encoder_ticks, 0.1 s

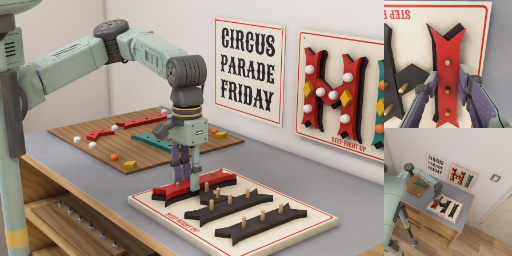R joints 13 105 87 116 75 85 79, 359 -416 48, 0 0 -100, 46 89 -1, 35. Torso joints 617. Base. Camera -750 -964 556, 86 42 -30, 43 -90 -1
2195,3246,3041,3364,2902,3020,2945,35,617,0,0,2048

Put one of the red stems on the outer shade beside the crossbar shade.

2193,3246,3041,3366,2902,3020,2944,48,617,0,0,2048
